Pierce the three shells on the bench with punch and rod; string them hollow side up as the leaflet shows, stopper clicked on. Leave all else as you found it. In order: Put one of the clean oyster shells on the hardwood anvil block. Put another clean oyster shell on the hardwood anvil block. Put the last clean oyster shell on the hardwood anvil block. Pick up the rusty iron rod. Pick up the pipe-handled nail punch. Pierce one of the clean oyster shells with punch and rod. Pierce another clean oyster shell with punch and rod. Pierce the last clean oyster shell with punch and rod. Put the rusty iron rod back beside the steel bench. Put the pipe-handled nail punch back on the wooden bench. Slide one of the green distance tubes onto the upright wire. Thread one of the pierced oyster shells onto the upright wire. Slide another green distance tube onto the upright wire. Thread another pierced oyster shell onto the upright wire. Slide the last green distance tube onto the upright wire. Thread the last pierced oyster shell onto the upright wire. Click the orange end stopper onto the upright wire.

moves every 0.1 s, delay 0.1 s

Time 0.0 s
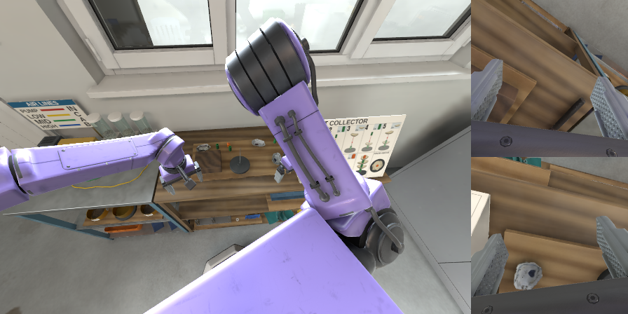C554 R556648333500600500412500453094e511527304 L457633315500600500412500452094e402545260

hold
Re512492502
Re530481504
Re545473505
Re549474504
Re547479503
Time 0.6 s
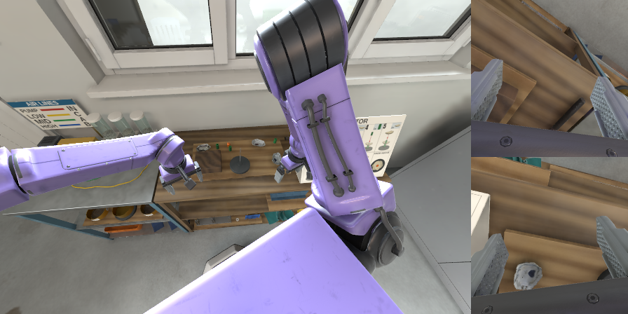C554 R556648332500600500412500453094e525519306 L457633315500600500412500452094e402545260

Re542484502
Re538488501
R497497500e527491497
R486482503e495489480
R472465505e466487460
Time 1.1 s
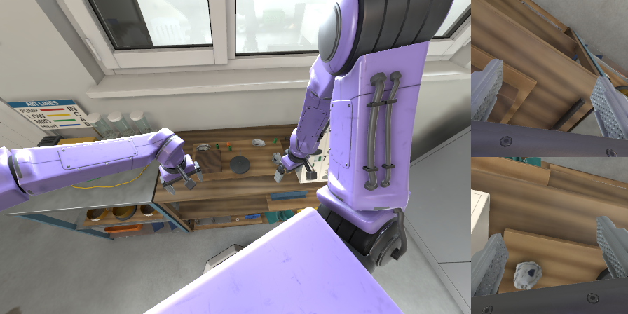C554 R554646333500600500412500453094e538513304 L456633315500600500412500452094e402545260

R461452508e451487445
R457449507e456492442
R457450508e471494445
R461454508e489493455
R474468506e501493472
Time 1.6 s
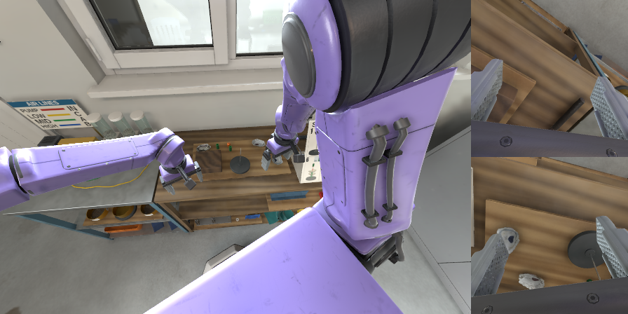C554 R537624337501600501412501453094e522509280 L457633315500600500412500452094e402545260

hold
hold
R499500500
hold
hold
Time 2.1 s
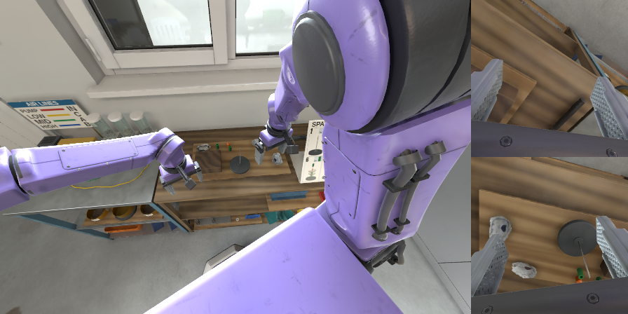C554 R533620337500600500412500453094e522508276 L457633315500600500412500453094e402545260

R498500501
R493502505502498502500
R486505511505497504500
R479507517507495507500
R472507522510494509500
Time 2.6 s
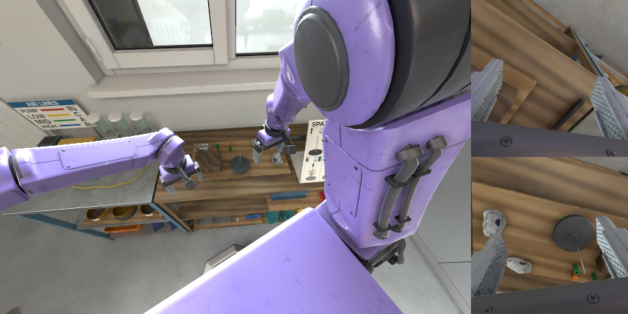C554 R529622341496600505414499450094e524508279 L457633315500600500412500452094e402545260

R465507526513494511500
R459506531516494512500
R455504535518496512500e517500521
R454501537519498511500e519501523
R457497538520501510500e522502525
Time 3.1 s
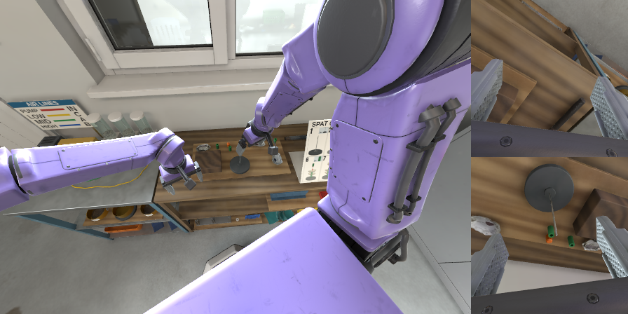C554 R511624355479594527418498443094e530508287 L457633315500600500412500452094e402545260

R462494537520505508500e528503528
R470491535518509506500e531504530
R479490531515513503500e534507531
R490488527511517499500e536509530
R501489520505520496500e538511529
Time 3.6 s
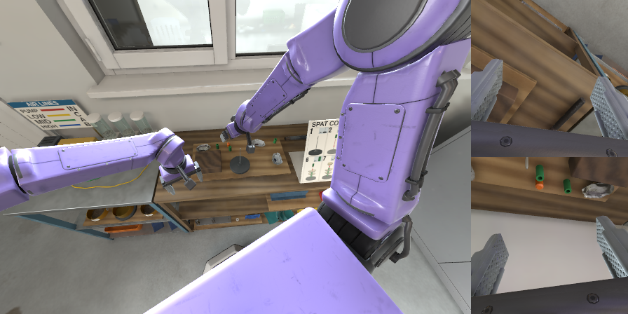C554 R499622369477583551412505453094e539509297 L457633315500600500412500452094e402545260

R511489511498522493500e537512525
R518491501492522492500e534513522
R520493490486520491500e532514519
R520494479480516491500e530515517
R517493470475511491500e529515515
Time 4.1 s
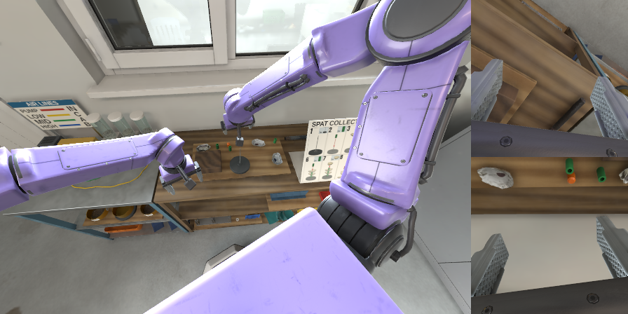C554 R506617370505590544402513484094e558516310 L457633315500600500412500452094e402545260

R513490464472506493500e527516514
R509487462471502495500e525516512
R507484462471499498500e523516511
R505482464473496500500e520515509
R503481468475494501500e518513507
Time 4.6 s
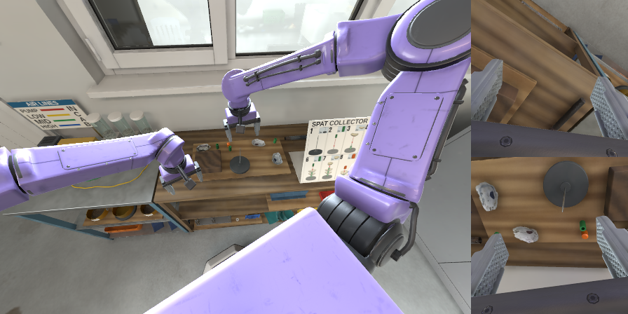C554 R510612355512599506402513482094e568522314 L457633315500600500412500452094e402545260

R503482473479493502500e514512506
R502484479482493503500e511510505
R502486485487494503500e509507503
R501490490491496502500e505505502
R500494494495498501500
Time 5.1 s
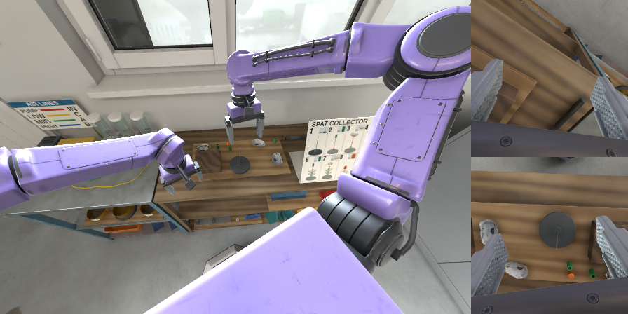C554 R510604344508597478405501470094e576527316 L457633315500600500412500452094e402545260

R500498497
hold
hold
B500500496
B500500483
B500500464
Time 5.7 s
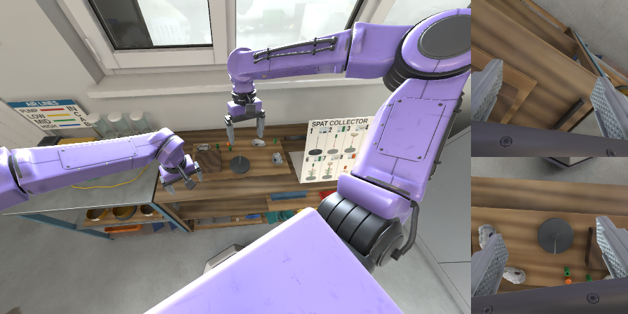C554 R511603343508597475405500469094e577528316 L457633315500600500412500452094e403545261

R502500500 L502500500 B500500448
B500500443
B500500449
R500500500 B500500465
B500500485
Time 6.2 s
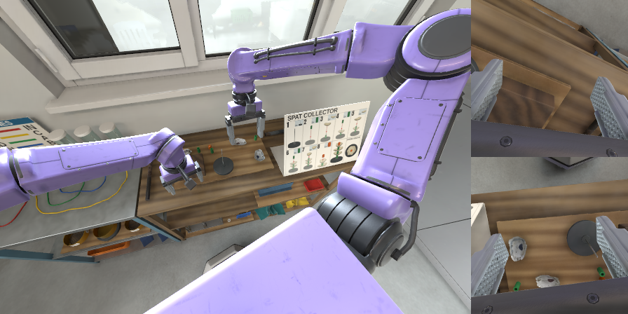C554 R511603343508597475405500469094e577528315 L457633315500600500412500453094e402545261

R497500499 L497500499
hold
R499500500
hold
hold
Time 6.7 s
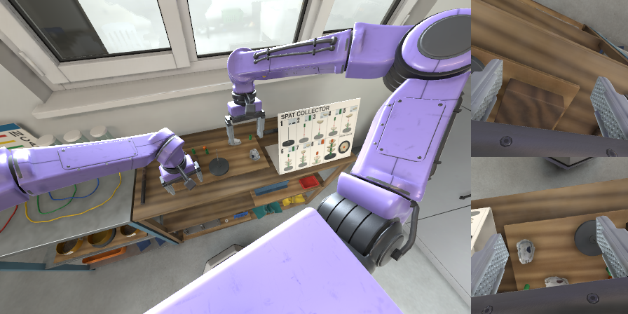C554 R511603343508597475405500469094e577528316 L457633315500600500412500452094e402545260

hold
hold
R500501500 L500501500
R500505500e500505500 L500505500e500505500
R500513500e500514500 L500513500e500514500
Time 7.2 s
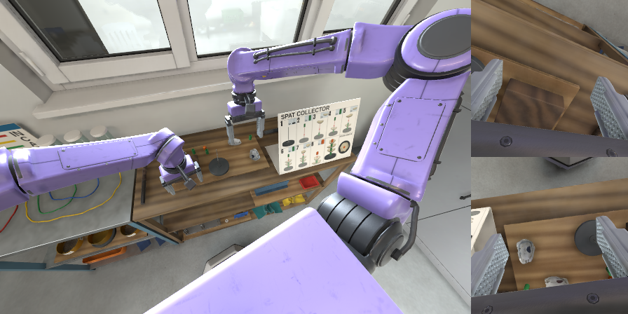C554 R511603344508597475405500469094e576528316 L457633315500600500412500453094e402546260

R500523500e500522500 L500523500e500522500
R500529500e500526501 L500529500e500527501
R500530500e500526501 L500530500e500527501
R500527500e500525501 L500527500e500526501
R500524500e500524500 L500524500e500524500
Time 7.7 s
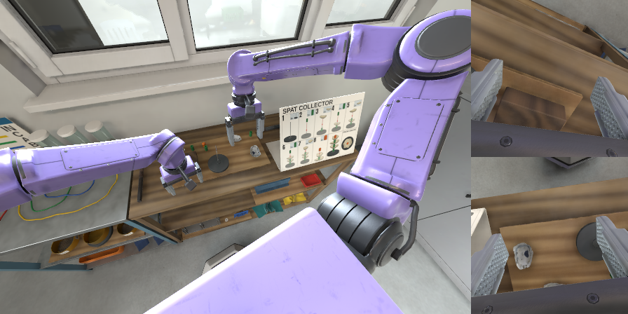C554 R511605343508597475405500469094e576528317 L457634315500600500412500452094e402546260

R500520500e500523499 L500521500e500523499
R500514500e501519498 L500514500e500518498
hold
hold
L500500499
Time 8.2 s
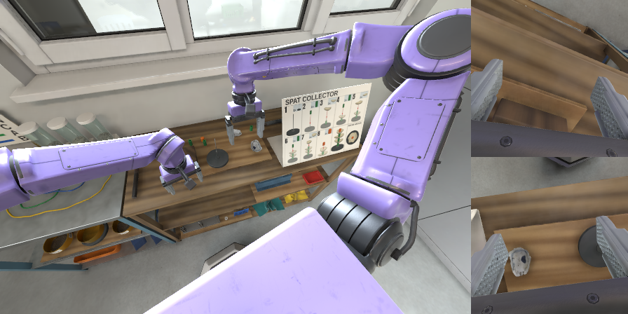C554 R511603343508597475405500469094e576528316 L457633315500600500412500452094e402545260

hold
hold
hold
R508517513506503501495 L483496490
R516533527512506503489 L466491481
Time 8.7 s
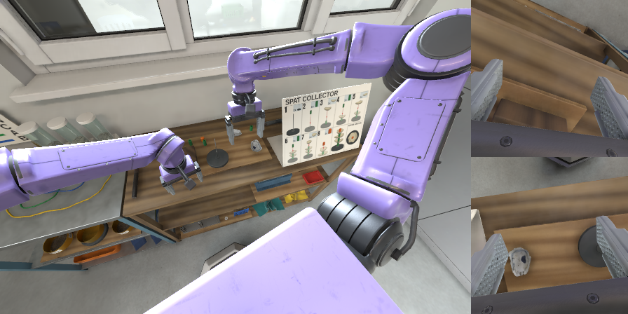C554 R511603344508597476405500469094e577528316 L457633315500600500412500453094e401545259

R521545536516508504500e523521505 L453488474
R522546538517508504495e523523505 L455489475
R523547539517509504500e520523505 L469492482
R523547539518509504494e518521504
R523546539518509504500e515521504
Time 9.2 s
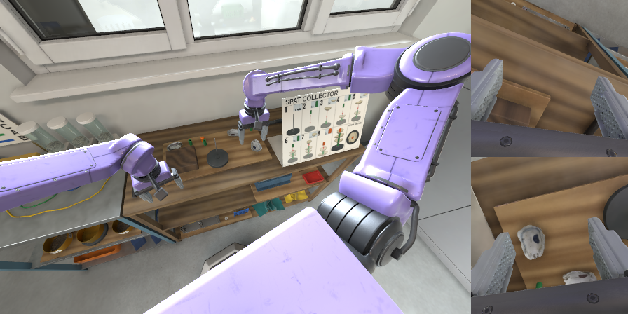C554 R519621358502600496402501480078e585536319 L440628306500600501412501452094e390542246

R522543537517508503500e512519504
R515529525512505502500
R507513512 L499500500
hold
R500500500
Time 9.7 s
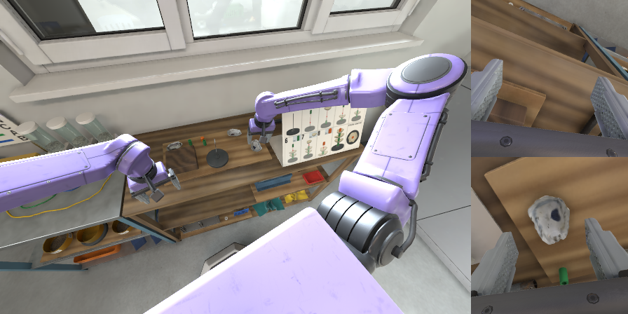C554 R527637371499599516400500490072e589543320 L439628305500600500412500453094e390542245

hold
R500503500
R499518502
R499533503500501501500
R499540503
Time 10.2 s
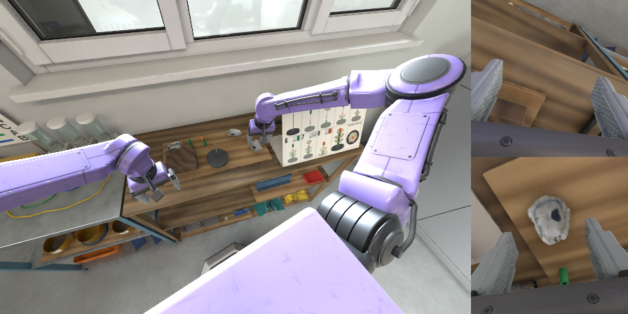C554 R527640372499599517400500490072e587544322 L439628305500600500412500452094e390542245

R500534502e491514512
R500521500
R500509499
R500502499501500500500
hold
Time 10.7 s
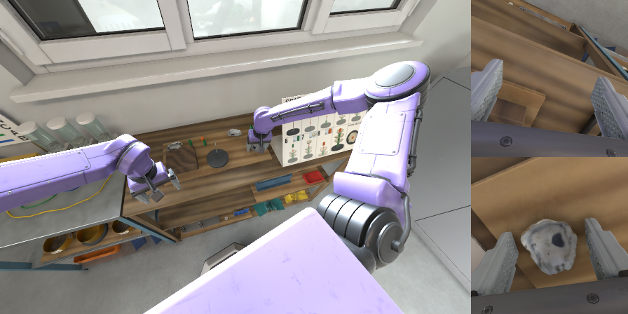C554 R527651372498599517400500491072e584548325 L439628305500600500412500452094e390542245

hold
R500499500500500500473
hold
hold
R500500500
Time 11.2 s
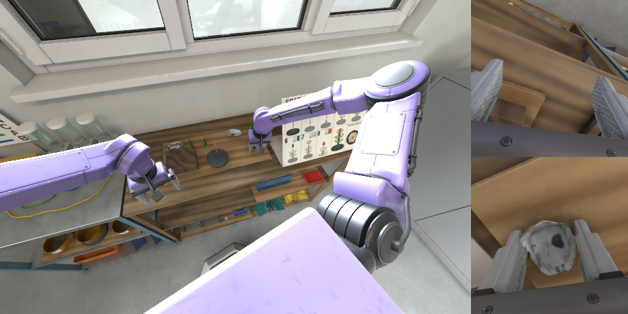C554 R527651372498598517400500491051e584547325 L439628305500600500412500452094e390542245

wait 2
R497485495500497500500
R493472488500493500500
R487466477500487500500e513489487
R482473467500482500500e511492489
R478479463500479500500e507495492
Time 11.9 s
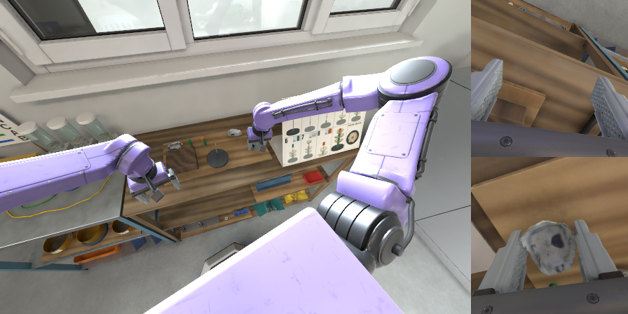C554 R523641366496598517403500477051e588544321 L439628305500600500412500452094e390542245

R476483464500478500500e502494495
R475486468499478500500e497494498
R473488472499477500500e493495502
R472492476499477500500e489496505
R471494479500478500500e486497507
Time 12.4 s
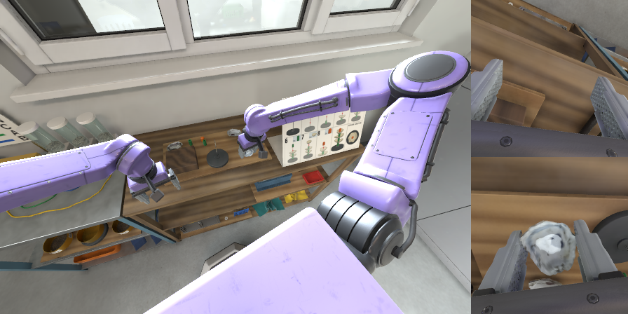C554 R511635351490598515417500445051e587541321 L439628305500600500412500452094e390542245

R471496482500478500500e484498508
R470496484500478500500
R470497486500478500500
R469498487500478501500
R469499489500478501500
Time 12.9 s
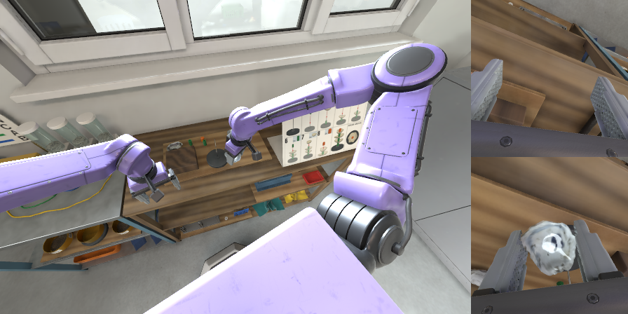C554 R499634345487599511438501422051e580540324 L439628305500600500412500452094e390542245

R469500490500478501500
R468500492500478500500e477506511
R468500493500478500500
R467499496500478501500
R467499498500478501500
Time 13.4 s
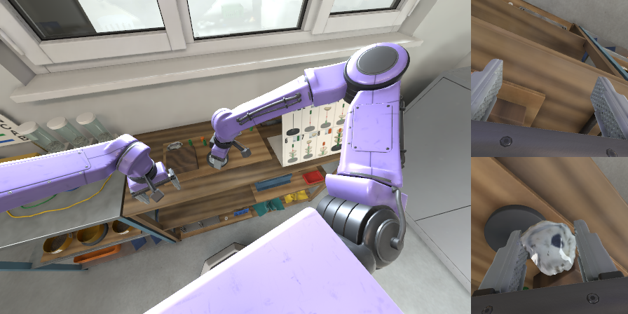C554 R483634341484599505472500404051e567542329 L439628305500600500412500452094e390542245

R466499501500478501500
R465500504500478500500
R463500509500478500500
R462500514500478500500e469520509
R462502517500478501500
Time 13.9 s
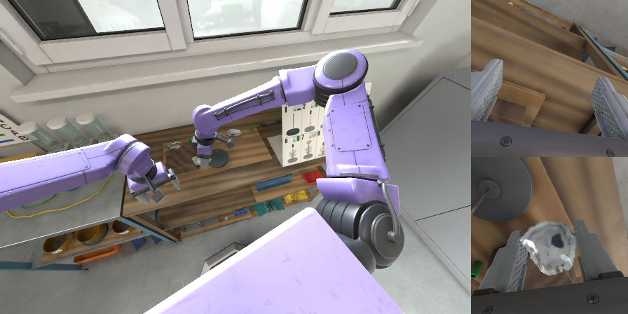C554 R468634343483599499504500400051e556545332 L439628305500600500412500452094e390542245

R465506517500480501500
R475514512501486501500
R487520506
R497516502
R501508501500500500511
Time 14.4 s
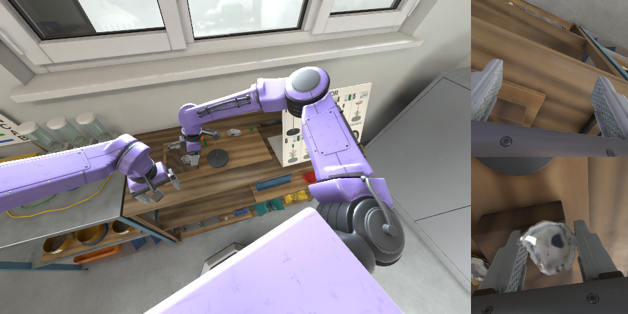C554 R457640348483598495526500404051e543555335 L439628305500600500412500453094e390542245

hold
R501500500500500500500
hold
R500500500
hold
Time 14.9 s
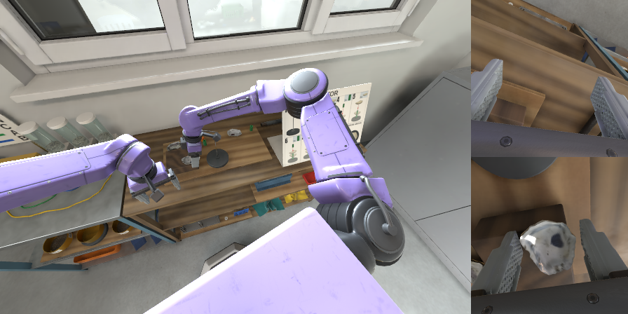C554 R457640348483598495527500404062e543555335 L439628305500600500412500452094e390542245

hold
R501484502
R504467505500501500500
R510449512500503500500e517480496
R516442520500504500500e521480495
R522439528500505500500e523480494
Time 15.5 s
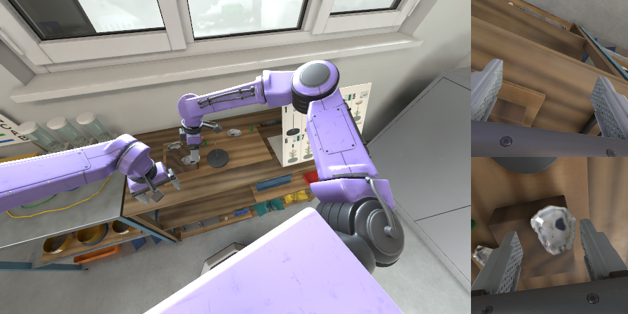C554 R460625352483598496524500403062e548549334 L439628305500600500412500452094e390542245

R526442534500506500510e522482493
R531451541499508500500e522488495
R536463547500509500500e520494497
R541481553500510499500e518502500
R543498556500511499500e515510503
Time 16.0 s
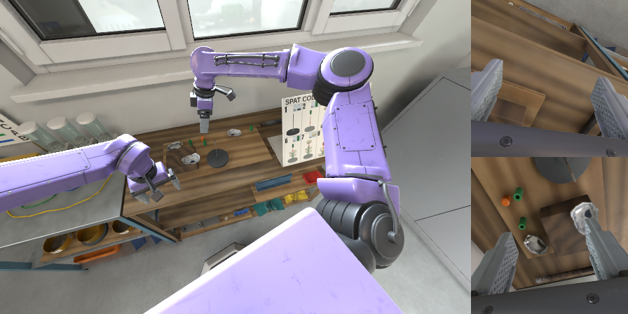C554 R474605371482598498512500401072e558544332 L439628305500600500412500452094e390542245

R541517554500511499500
R537533549500510500500 L500500500
R531548541500508500500
R526557535500507500500
R523563530501506500500
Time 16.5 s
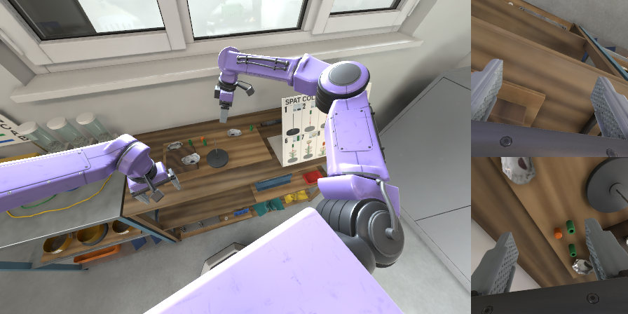C554 R491620392482598500498499400072e561554335 L439628305500600500412500452094e390542245

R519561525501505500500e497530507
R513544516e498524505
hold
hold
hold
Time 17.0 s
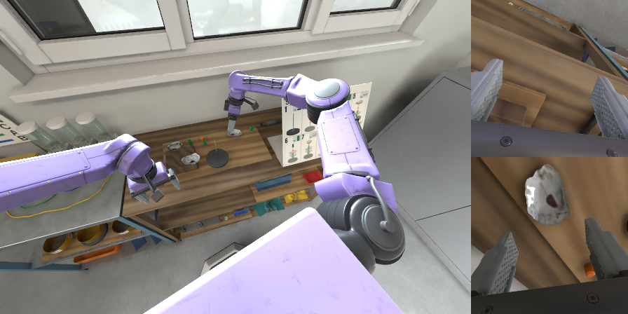C554 R496636399482598501493500400072e560562337 L439628305500600500412500452094e390542245

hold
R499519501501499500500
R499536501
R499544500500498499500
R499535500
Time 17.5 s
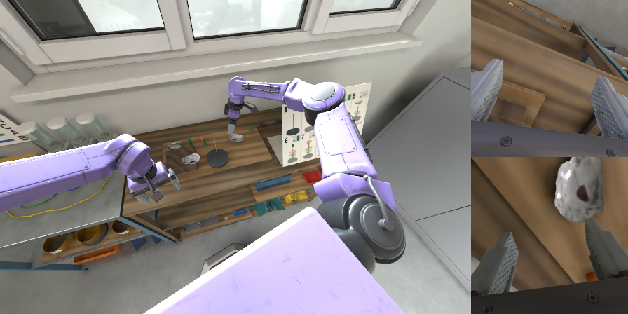C554 R496646399483598501494500400072e558566338 L439628305500600500412500452094e390542245

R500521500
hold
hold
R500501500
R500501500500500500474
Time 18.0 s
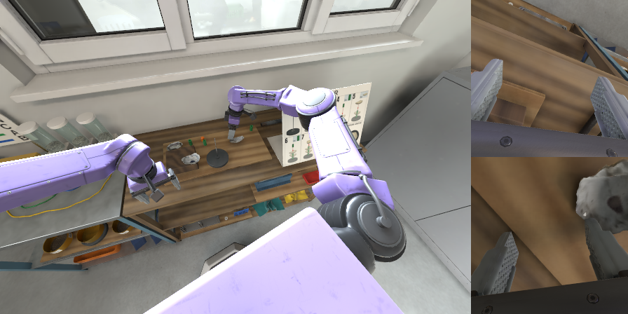C554 R496651399483599501495500400072e556569338 L439628305500600500412500452094e390542245

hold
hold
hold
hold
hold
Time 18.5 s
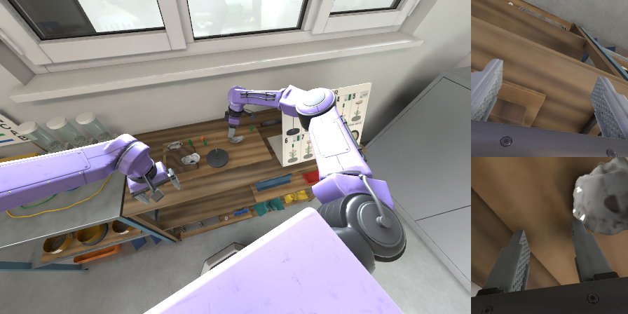C554 R496651399483599501495500400046e556569338 L439628305500600500412500452094e390542245

hold
hold
R500489500
R500478498500500499500
R504471490500500496500
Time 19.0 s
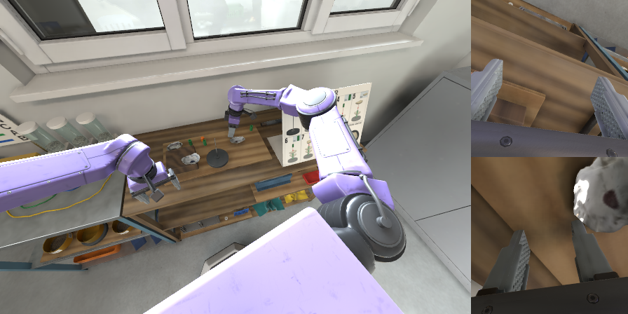C554 R496648399483599501495500400046e557567338 L439628305500600500412500452094e390542245

R508471480500500492526e513478496
R512474470500500488500e514476495
R513478467500500487500
R510486475499500490500
hold
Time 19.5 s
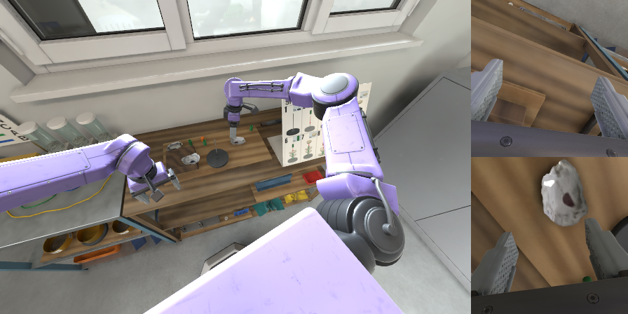C554 R500637387498600501495501400072e563557336 L439628305500600500412500452094e390542245

hold
hold
hold
R501512496500498499500
R501524493500496499500
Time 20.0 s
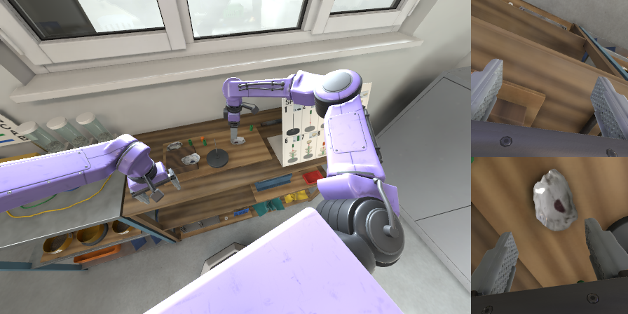C554 R500637387500600500496500400072e562556336 L439628305500600500412500452094e390542245

R502533493500496499500
R501530496500497500500
R501526497
R500520498
R500512499
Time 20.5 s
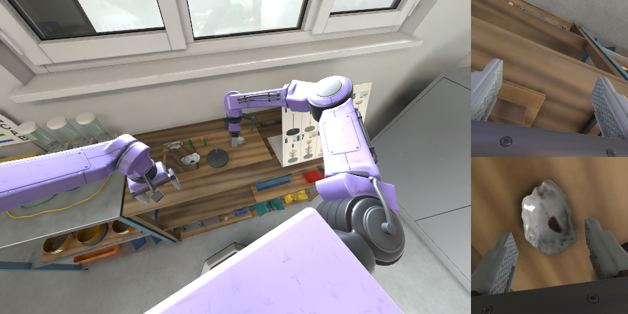C554 R501650384501600500500500400072e561560336 L439628305500600500412500452094e390542245

hold
hold
hold
R500500500500500500474
hold
hold
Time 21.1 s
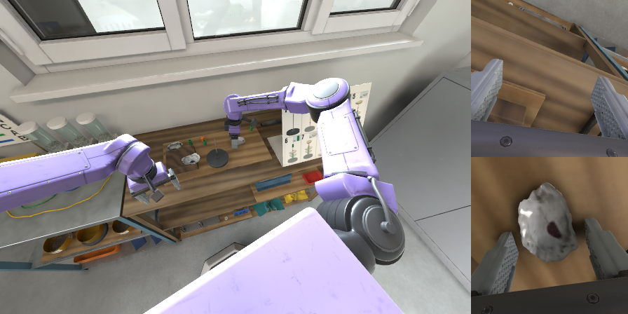C554 R501652384500600500500500400055e560562337 L439628305500600500412500452094e390542245

hold
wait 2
R498483498e504495499
R495465496500499500500e506487497
R488449492
R481444488500498500500
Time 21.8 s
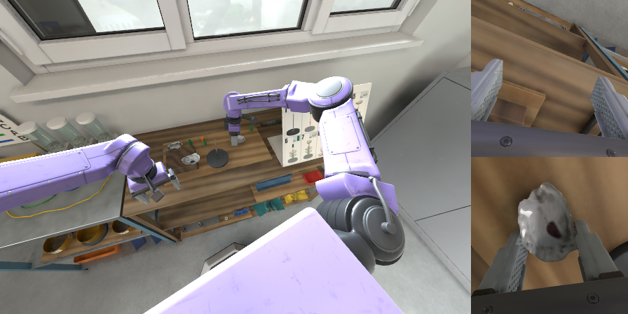C554 R500644384500600500500500400052e562558336 L439628305500600500412500452094e390542245

R476442485499497500500
R474442484499497500500e490474493
R472445482499497500500e487477493
R468448480500497500500e482478493
R462454477500496500500e476480493
